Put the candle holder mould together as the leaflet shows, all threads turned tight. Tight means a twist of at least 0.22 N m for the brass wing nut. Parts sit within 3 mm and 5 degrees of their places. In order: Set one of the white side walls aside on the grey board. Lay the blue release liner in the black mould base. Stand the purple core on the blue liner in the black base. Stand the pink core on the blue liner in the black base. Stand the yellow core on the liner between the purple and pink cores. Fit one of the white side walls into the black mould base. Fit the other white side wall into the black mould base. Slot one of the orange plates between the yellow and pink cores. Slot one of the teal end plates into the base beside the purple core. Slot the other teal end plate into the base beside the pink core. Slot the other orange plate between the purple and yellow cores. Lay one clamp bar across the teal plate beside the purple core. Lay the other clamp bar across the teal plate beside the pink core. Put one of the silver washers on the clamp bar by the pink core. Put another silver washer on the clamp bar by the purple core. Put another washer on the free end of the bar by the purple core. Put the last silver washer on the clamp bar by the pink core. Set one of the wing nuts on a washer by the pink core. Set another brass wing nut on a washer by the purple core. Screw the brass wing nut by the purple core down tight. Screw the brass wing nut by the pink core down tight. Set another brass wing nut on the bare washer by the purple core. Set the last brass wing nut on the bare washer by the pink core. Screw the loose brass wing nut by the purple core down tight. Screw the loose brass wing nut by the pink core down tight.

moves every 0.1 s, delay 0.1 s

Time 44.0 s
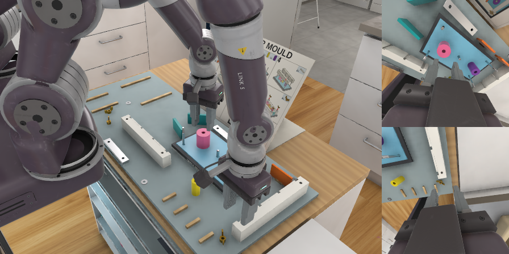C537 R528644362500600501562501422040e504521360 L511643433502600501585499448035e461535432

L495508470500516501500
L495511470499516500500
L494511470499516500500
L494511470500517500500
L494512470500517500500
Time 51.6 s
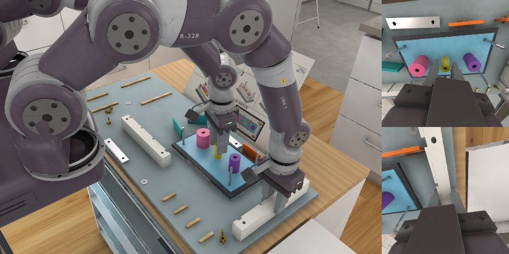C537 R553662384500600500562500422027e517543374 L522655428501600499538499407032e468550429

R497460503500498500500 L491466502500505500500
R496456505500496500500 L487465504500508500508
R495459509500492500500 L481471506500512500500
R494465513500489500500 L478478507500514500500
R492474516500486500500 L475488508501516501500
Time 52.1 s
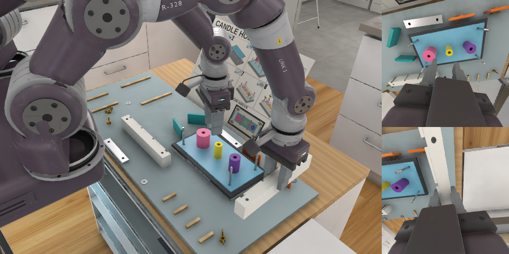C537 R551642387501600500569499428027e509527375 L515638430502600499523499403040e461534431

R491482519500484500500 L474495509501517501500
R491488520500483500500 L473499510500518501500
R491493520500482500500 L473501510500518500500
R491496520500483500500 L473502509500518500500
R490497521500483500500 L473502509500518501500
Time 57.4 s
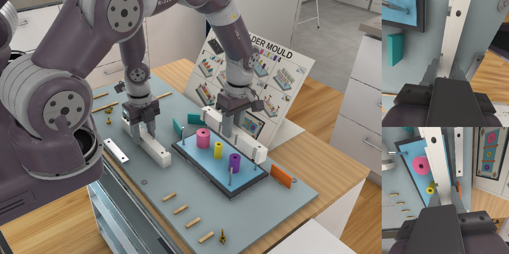C537 R531650436497600500579503561027e500540404 L467665447501600500421501439040e455539444

R498508499501500497500
R498510499
R499514499
R499516500
R499513499
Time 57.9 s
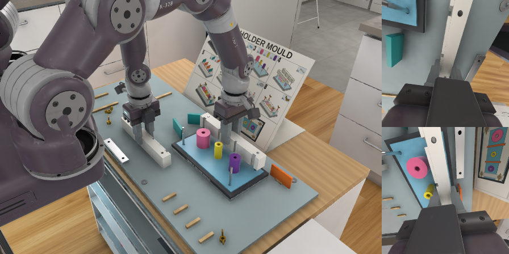C537 R530657436500600501579500561027e500545406 L468665448501600500421500438028e455540444

R499507499
R499502499
R499500499500500500510
R499499499500500500509
hold
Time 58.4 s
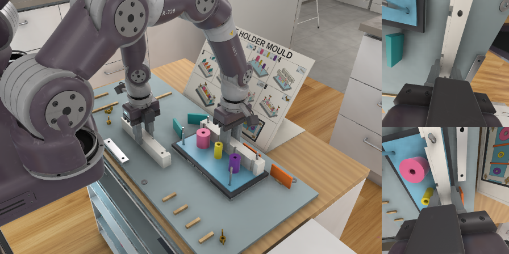C537 R530660436500600500579499561037e501546406 L468665448501600500421500438028e455540444

R499499500
hold
hold
R499494500 L500495499
R499488499 L501489498
R500478499 L504481496
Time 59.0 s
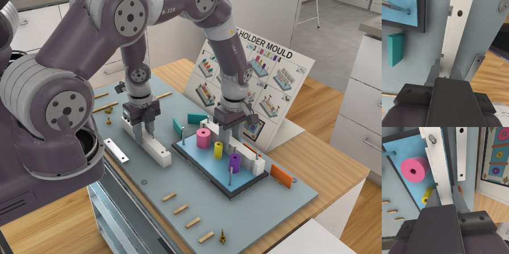C537 R530657436501600500579499561036e500544406 L468663447501600500421501438028e454538444

R501470497 L508475494
R505466493 L515472491
R512466489500500500481 L522471487
R520473483 L529473483
R526483477 L534477480500501499500
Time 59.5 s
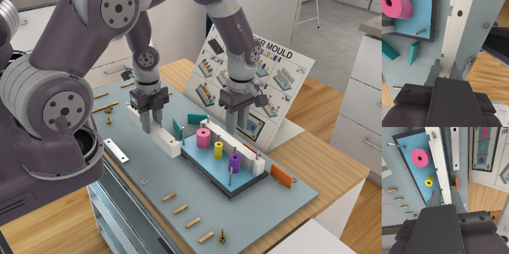C537 R536641431501600501579499561017e500533399 L478649441500600500421500438028e451528438

R532494472 L537480478
R536503469 L538483477
R536510468 L539484477
R535514468 L538485477
R532519471 L535489478
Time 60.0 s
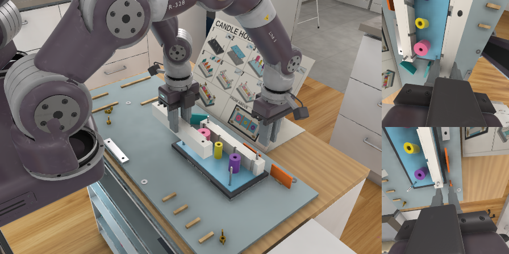C537 R556643414500600501579500561017e511538389 L500640429501600500421501439028e456528429

R528523476 L531494481
R521525481 L525500485
R514523487 L518504490
R507517494 L510505494
R502511497 L504504497
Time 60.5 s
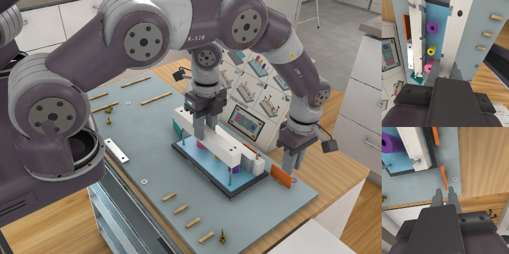C537 R567656405500600500579500561017e519551385 L513641421501600500421501439028e461536425

R499505499 L500502499
hold
hold
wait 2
R499499501 L498498501
hold
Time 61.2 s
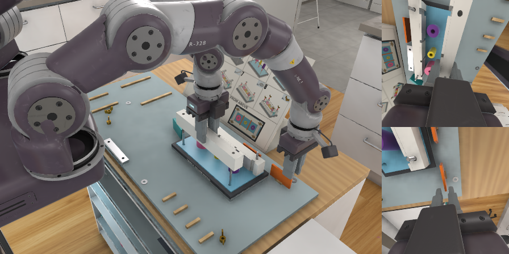C537 R567657405501600500579499561017e519553385 L513642421501600500421501439028e462537425

hold
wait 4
L499501501
L499505501
L498507501
L498506500
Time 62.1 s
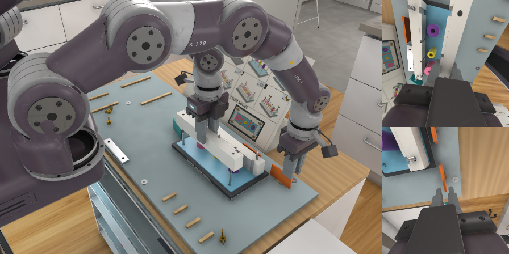C537 R567657405501600500579499561017e519553385 L513644422501600500421501439028e462538425

hold
L499500500
hold
hold
R499504500 L497501500500500498500
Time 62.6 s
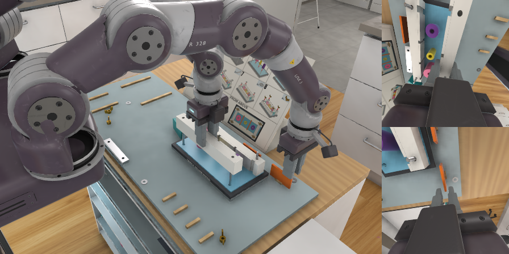C537 R567657405501600500579499561017e519553385 L513645421501600500421501439028e463539425

R499508499 L495504500500500497500
R499509499 L495505501500500497500
R499506500 L496505500
R499503500 L497505500
R498500500500500500483 L497506500
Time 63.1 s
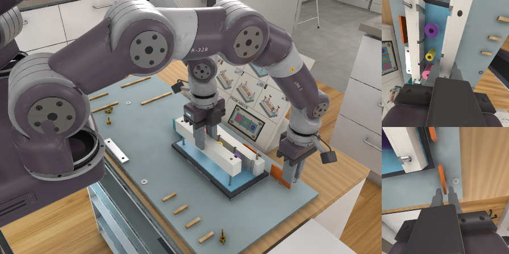C537 R567662405501600500579499561017e520556385 L513648422506600500421505439028e462539425

R498499500 L498506500500500503500
L500506500500500505500
L500508500
L500510500
L499514500
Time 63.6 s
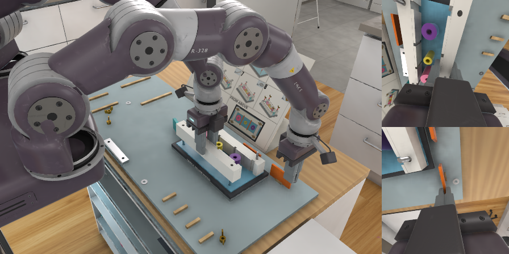C537 R567662405500600500579499561005e520556385 L513653422501600500421501439028e465545425

L498516500
L498513500
L499507500
L499502500
L499500500500500500510
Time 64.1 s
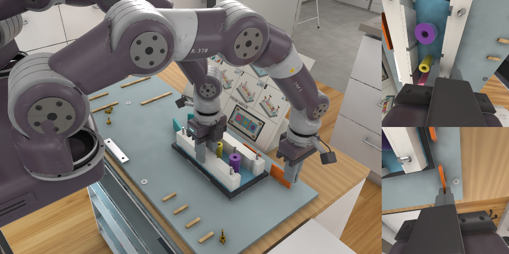C537 R567662405500600500579499561005e520556385 L513660422501600500421501439028e466550425

L498499500500500500509
L498499500
hold
hold
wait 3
R499493500 L499494500
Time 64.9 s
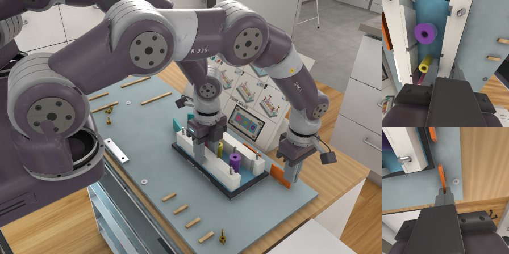C537 R567662405500600500579499561005e520556385 L513660421501600500421501439037e466550425

R499487500 L499487501
R497477501500501500500 L498477501
R495469502500503500500 L498468501
R491463503499505500500 L496461505500498500500
R488462505499508500500 L493458511500497500500
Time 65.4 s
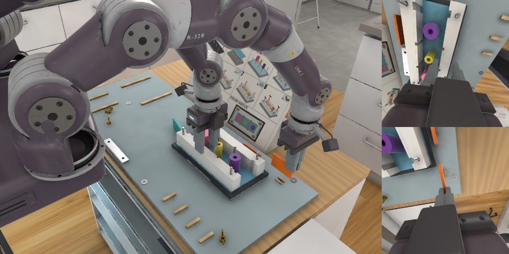C537 R566649406501600500582499558005e517545385 L513646422501600500422501438037e463539426

R484468507500512501500 L489461520500495500500
R480475509500515501500 L486469528500492501500
R478484511500517500500 L482480537500489501500
R477491511500518500500 L479489544500487501500
R476495511500518501500 L478496547500486500500
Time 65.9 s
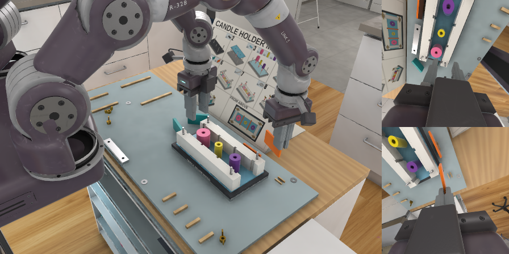C537 R555637410501600500595499532005e509533387 L505632439501600500433500426037e455526435

R476497511500518501500 L477500549500486500500
R476498510500518500500 L476502550500486501500
R477498511500518500500 L476503551501486501500
R476498511500519500500 L475503551501485500500
R476498511500519500500 L476502550501485500500
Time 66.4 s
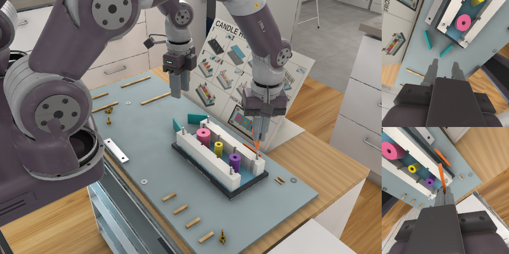C537 R543637417501600500600499497005e503528390 L492633467501600499456500410037e448523451

R476497510500518501500 L476502550501486501500
R477498510500518501500 L476504550501486501500
R477498510500518500500 L478508546501487500500
R476498510501518500500 L481512541501488500500
R476498510501519500500 L484515532501491500500
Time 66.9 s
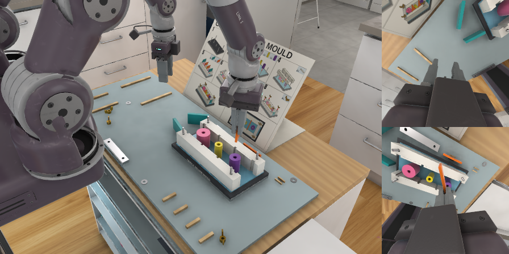C537 R530636422501600500593499462005e496524394 L480637492501600499480500402037e443527466

R477498510500519500500 L488516523501493500500
R477499510500518501500e491496510 L493514514
R478501510500518501500e492497509 L496510507501498500500
R478505509500517500500e492502509 L498506502
R479510508501516500500e493505509
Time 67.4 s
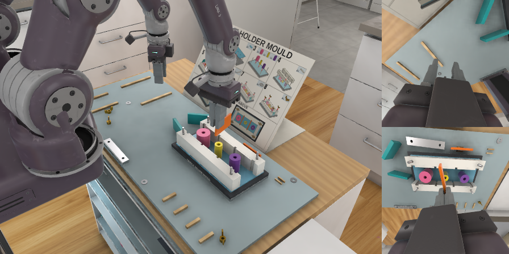C537 R517637428501600499574499433005e490523399 L477644500501600500487500401037e443532472

R483512507501513500500e497508509
R487514505500510500500e499510509
R491512503500507500500e500509507
R495509501501504500500e502507504
Re502504502
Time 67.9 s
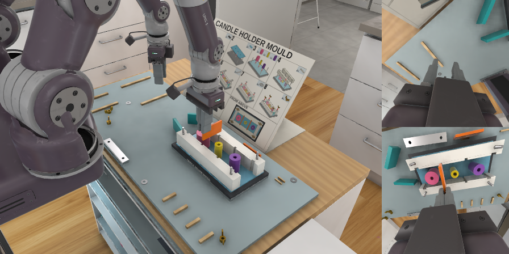C537 R511644431501600500561500421005e488527403 L477644500501600500487500401037e443532472

hold
R499499499
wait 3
R500500498 L500499499
L500499498
hold
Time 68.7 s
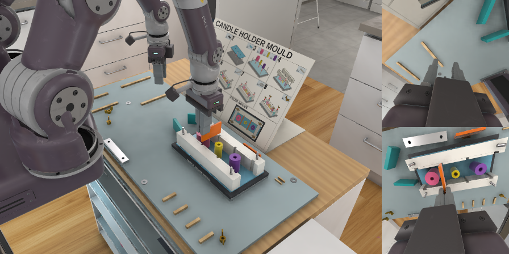C537 R511644431501600500561500421005e489527403 L477644500501600500487500401037e443532472

hold
hold
R500499499
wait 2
R499502499
R499505499
R499507499
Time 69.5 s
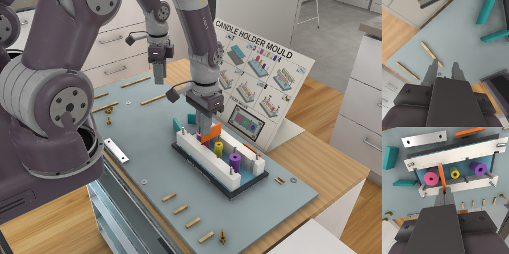C537 R511646431500600500561500421005e489528404 L477644499501600500487500401037e443532472

R499507499
hold
hold
R500499499
hold
R500500499
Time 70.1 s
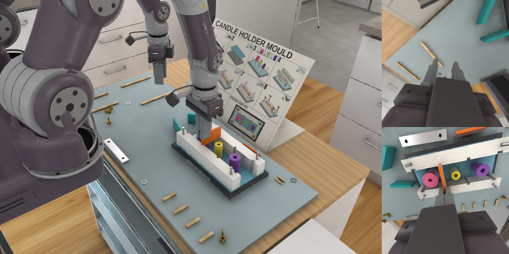C537 R511648431500600501561500421005e490530404 L477644499501600500487500401037e443532472

R499503499
R499507499
R500511499
R500514499
R500512499
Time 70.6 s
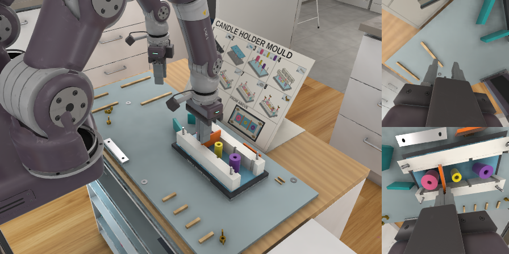C537 R511653431500600501561500421005e491533406 L477644499501600500487500401037e443532472

R500507499
hold
R499500498500500500510
R499500498500500500506
hold
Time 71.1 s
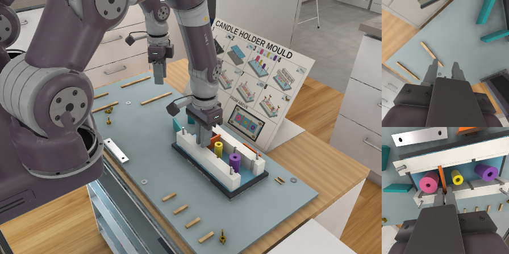C537 R511655431500600501561500421013e491535406 L477644500501600500487500401037e443532472

hold
hold
hold
R499495500500499500500
R499490501500498500500
R497484503500495500500
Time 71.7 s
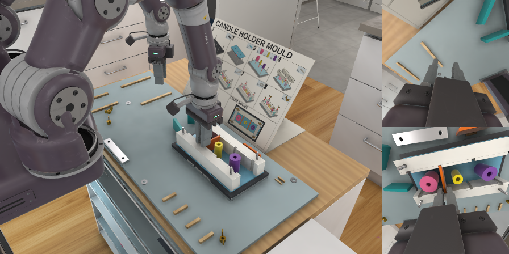C537 R511653431500600500562500422011e491534406 L477644499501600500487500401037e443532472

R494480507500490500511
R492479513500484500500
R489482517500478500500
R487488521500473500500
R486495524500470500500
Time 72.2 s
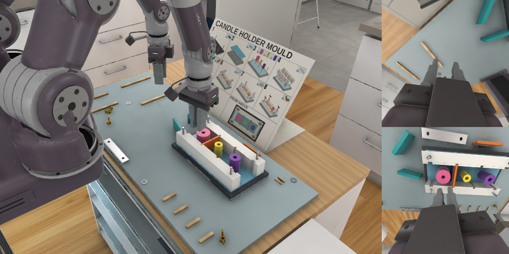C537 R506644439501600500585500448022e485528407 L477644499501600500487500401037e443532472

R484501525500468500500
R484504524500468500500
R484506525500468500500
R484508524500469501500
R485513522501471501500
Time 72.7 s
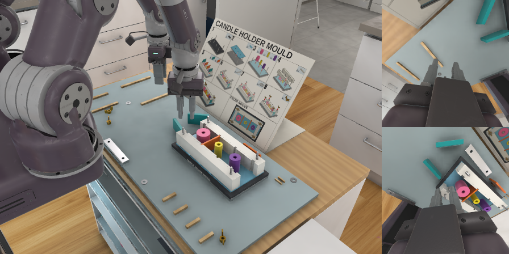C537 R497646453500600499600500506022e479534415 L477644500501600500487500401037e443532472

R487517520501474500500
R490518516501479500500
R492518511501485500500
R495515506501491500500
R498510502501495500500
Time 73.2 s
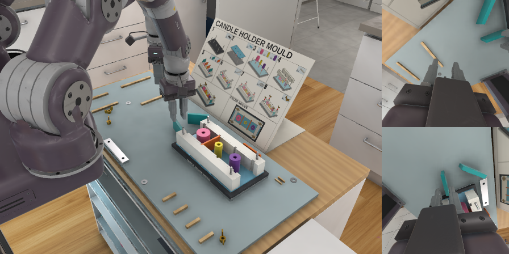C537 R492656462500600500591500541022e476544422 L477644500501600500487500401037e443532472

R499504500
hold
hold
hold
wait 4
R501506498
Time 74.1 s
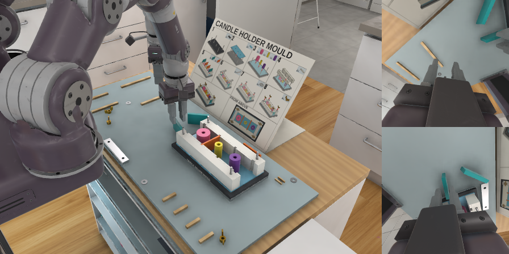C537 R492657462500600501591500542022e476545422 L477644500501600500487500401037e443532472

R501513498
R500513498
R500510499
R500506499
hold
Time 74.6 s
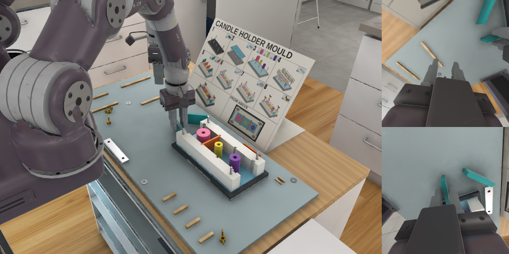C537 R492664462500600500591500542022e477550423 L477644500501600500487500401037e443532472

hold
R499499499500500500478
hold
R500499499
hold
hold
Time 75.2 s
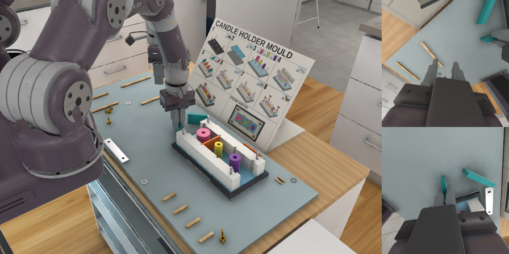C537 R492663462500600500591500542009e477550423 L477644500501600500487500401037e443532472

hold
R500494499
R500488498
R501479497500501500500
R502471496500503500500 L500499498500500500485
R505465492500505500500 L503500496
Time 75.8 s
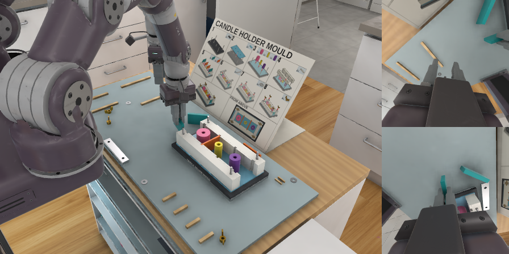C537 R493655461500600501591499541009e477543421 L477644499501600500487500401035e443532472

R508464488500508500500 L506502493
R513470483500511500500 L512506487
R516478479499514500500 L517509481
R518485477499517501500 L523512475
R520491475499518500500 L527514471
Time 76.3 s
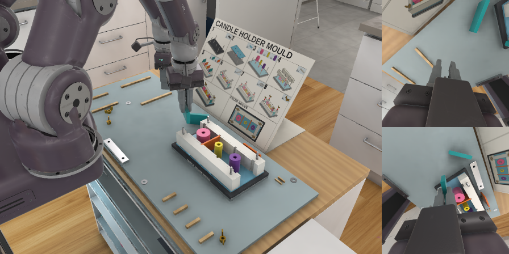C537 R500641452500600501598500519009e480530412 L485648492500600500487500401022e449536468

R520495474500517500500 L529515470
R520497475500517500500 L528515471
R520498475499518500500 L523513474
R519498475499518499500 L519510479
R518497475500517499500 L513507486
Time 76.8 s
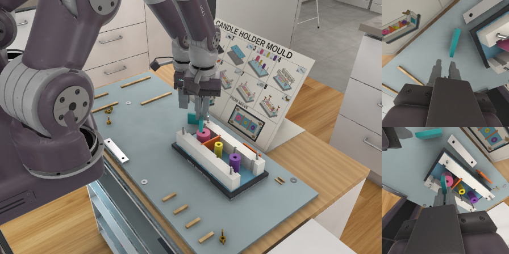C537 R512639439500600501599500484009e487526405 L499656477500600500487500401022e458545459

R519497476500517500500 L507504491
R519497476500518500500 L503501495
R519498476500518500500
R519498476499517500500
R519497476499517499500
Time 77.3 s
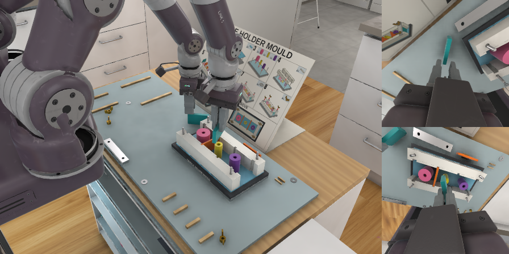C537 R523639425500600501588501453009e494525397 L502657475501600500487500401022e460547458

R519498475500518499500
R518500476500517500500
R517503477499516500500
R516508479499515499500
R513512483500512499500
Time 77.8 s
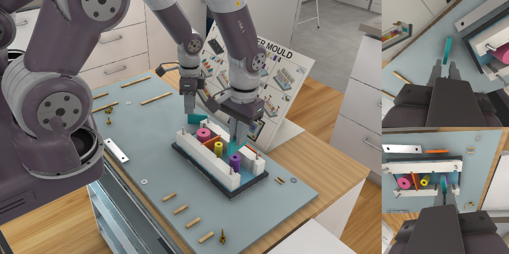C537 R534640413500600500568500427009e501526390 L502657475501600500487500401022e460547458

R509513488500509500500
R505511492500506500500
R502509495500504499500
hold
R499500500
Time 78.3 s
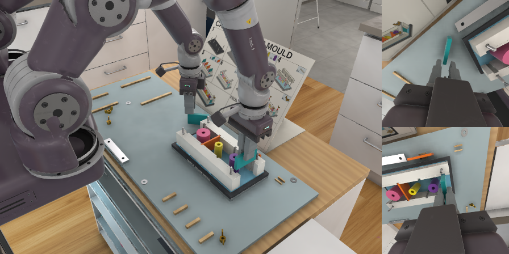C537 R537646409501600501560500420009e505530388 L502657475501600500487500401022e460547458

R499499500
hold
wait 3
R498498501
hold
R499499500
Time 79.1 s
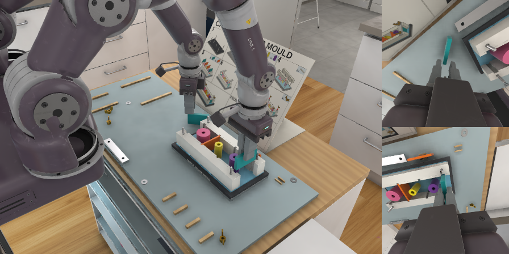C537 R537646409501600501560500420009e504530389 L502657475501600500487500401022e460547458

hold
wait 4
R498502500501500501500
R498505500
R499507499
R499506499
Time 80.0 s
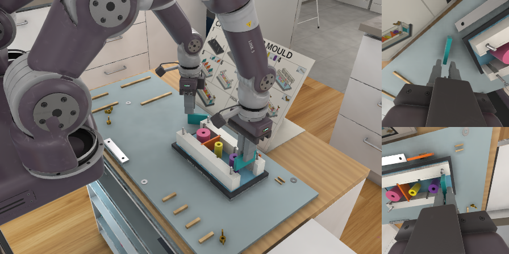C537 R537648409500600501560501420009e505532389 L502657475501600500487500401022e460547458

R499503500
hold
hold
R499504499 L498504500
R499509499 L498509500500499500500
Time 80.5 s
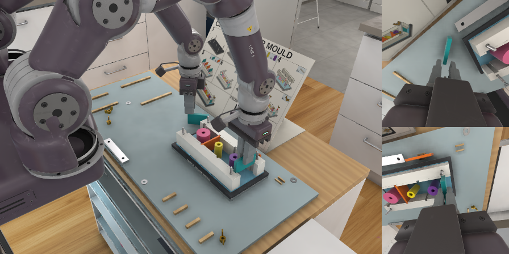C537 R537650409500600501560501420009e506533389 L502657475501600500487500401022e460547458

R499514500 L498510500500498500500
R499517500 L499507500
R499514499 L499503500
R499508499
R499503499 L498500499
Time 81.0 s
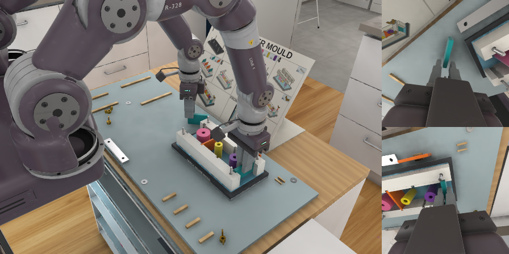C537 R537658409500600501560501420009e508539390 L501662475501600500488500401022e460550458

hold
hold
L499499500500500500479
hold
hold
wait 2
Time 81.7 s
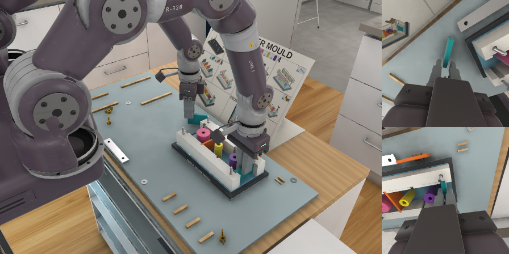C537 R537658409500600501560501420009e508539390 L501662475501600500488500401009e460550458

hold
R499499500500500500510
R499499500500500500506
hold
hold
